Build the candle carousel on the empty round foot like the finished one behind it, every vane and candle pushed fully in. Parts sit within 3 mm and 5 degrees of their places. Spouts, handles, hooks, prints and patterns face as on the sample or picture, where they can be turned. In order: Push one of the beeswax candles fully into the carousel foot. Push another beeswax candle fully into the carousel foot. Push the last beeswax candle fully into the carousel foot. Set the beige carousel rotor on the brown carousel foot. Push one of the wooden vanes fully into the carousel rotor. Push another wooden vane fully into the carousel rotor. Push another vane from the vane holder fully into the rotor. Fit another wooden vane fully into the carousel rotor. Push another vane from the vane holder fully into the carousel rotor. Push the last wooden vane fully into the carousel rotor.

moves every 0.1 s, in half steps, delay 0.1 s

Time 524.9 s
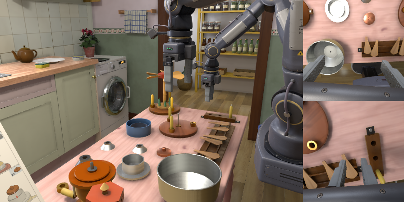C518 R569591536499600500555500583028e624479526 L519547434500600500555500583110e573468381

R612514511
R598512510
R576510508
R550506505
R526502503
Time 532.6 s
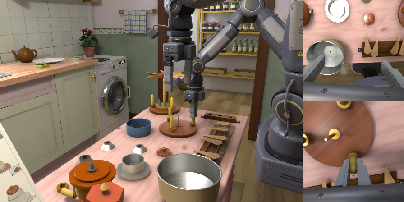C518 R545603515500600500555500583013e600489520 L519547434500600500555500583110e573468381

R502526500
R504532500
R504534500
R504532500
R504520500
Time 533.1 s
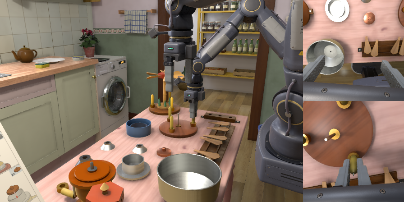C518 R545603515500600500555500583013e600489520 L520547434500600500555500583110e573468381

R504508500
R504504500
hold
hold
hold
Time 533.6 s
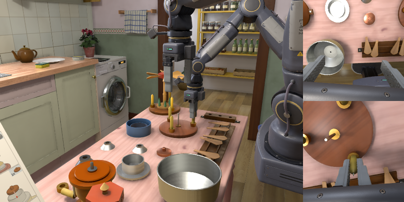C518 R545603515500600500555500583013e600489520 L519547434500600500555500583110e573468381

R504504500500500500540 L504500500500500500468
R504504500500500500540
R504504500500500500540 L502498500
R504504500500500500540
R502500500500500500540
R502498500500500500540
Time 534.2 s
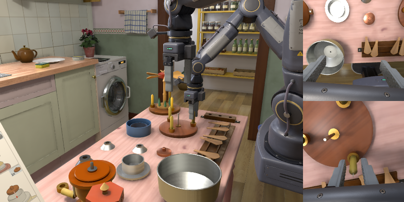C518 R545604515500600500555500583037e600489520 L519547434500600500555500583099e573468381

R502498500500500500527
hold
R502498500 L502500498
R500486500 L496502486
R500470498 L489506470
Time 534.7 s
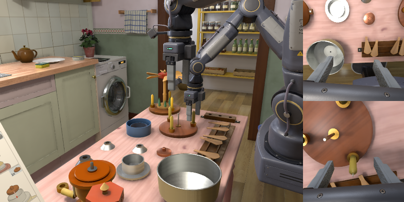C518 R545604515500600500555500583078e600489520 L519547434500600500555500583078e573468381

R502446498 L477510447
R506430502500502500500 L466512425500502500500
R519432522500514500500 L460514411
R535440541500526500500 L458516405500502502500
R547444555500534500500 L458516405500502502500
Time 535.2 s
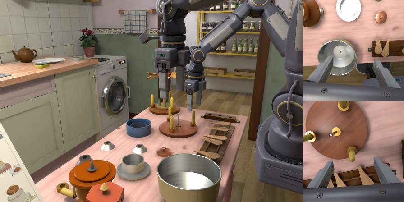C518 R546590516500600500558500581078e608483519 L512549419501600500556500583078e575468378

R549444557500534500500 L458516407
R549446559500536500500 L458516407500502500500
R547444559500536500500 L456516405
R549442559500536500500 L458516403498502500500
R547444557500536500500 L460516407498504502500
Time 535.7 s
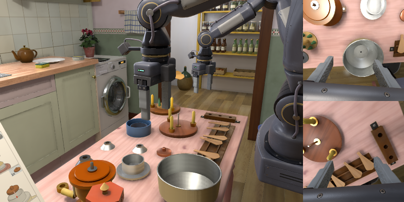C518 R558576532500600500581500559078e624475520 L500554394500600501557499582078e572468379

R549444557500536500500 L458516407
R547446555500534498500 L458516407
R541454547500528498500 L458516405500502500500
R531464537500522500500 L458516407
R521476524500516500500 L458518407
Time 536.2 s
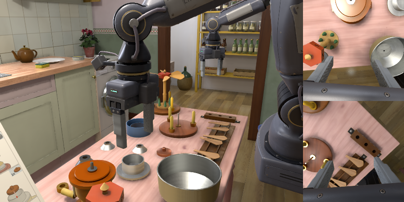C518 R570562546500600500595500531078e637472519 L489559369500600501559499581078e560471383

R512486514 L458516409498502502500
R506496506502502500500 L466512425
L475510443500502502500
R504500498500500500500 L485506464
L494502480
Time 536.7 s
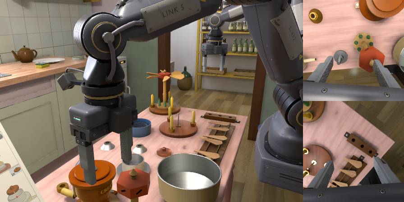C518 R572558550500600501597500524078e639471518 L479563348500600500561500580078e546480381

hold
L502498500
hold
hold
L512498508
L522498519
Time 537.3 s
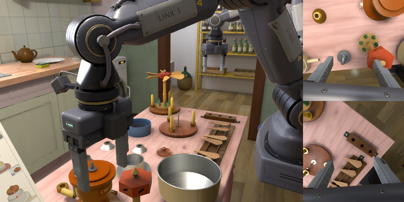C518 R573559549500600500597500524078e639471518 L478563345500600500561500579078e545481380

R502498502 L539496535
L551498547
L549498545
L541498535
L525498521
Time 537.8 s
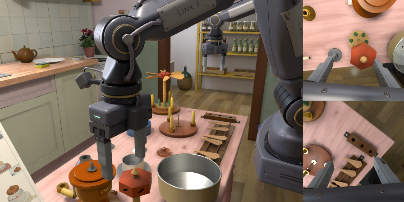C518 R573558550500600500597500524078e639471518 L487563354499600500561500579078e554475381

L514498512500500498500
hold
hold
hold
L502512500
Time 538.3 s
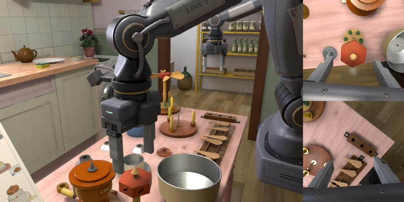C518 R572558550500600500597500524078e639471518 L490563357500600500561500580078e558473381

L502528500
L504540500
L504540500e480506508
L502530500
L502516500
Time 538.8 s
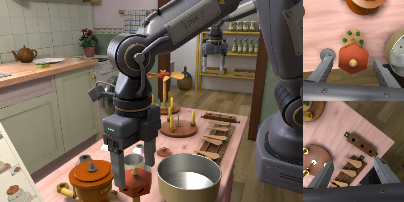C518 R572558550500600500597500524078e639471518 L490572357500600500561500580078e554474382

L504506500
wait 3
L502498500500500500460
L502498500500500500460
L502498500500500500460
hold
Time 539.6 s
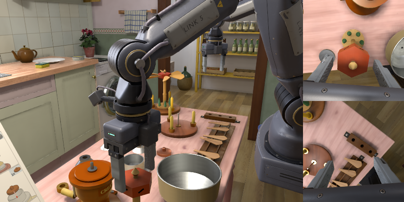C518 R572558550500600500597500524078e639471519 L490573357500600500561500580078e553475383

L502500500500500502460
L502500500500500502490
L502494500500500500490
L502484500500500500490
L502466500
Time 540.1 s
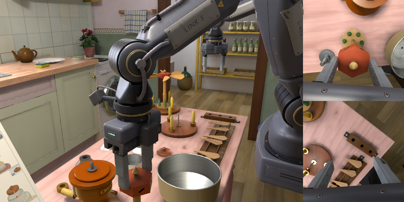C518 R573558550500600500597500524078e639471519 L491573357500600500561500580060e553475382

L502448498
L502426500
L502410500
L504398506
L506394514
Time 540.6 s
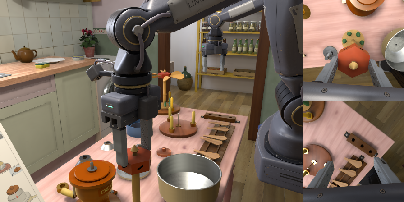C518 R572558550500600500597500524078e639471519 L490555357500600500561500580060e562471381

L511410538
L520440570
L526472595
L528492605
L531500607
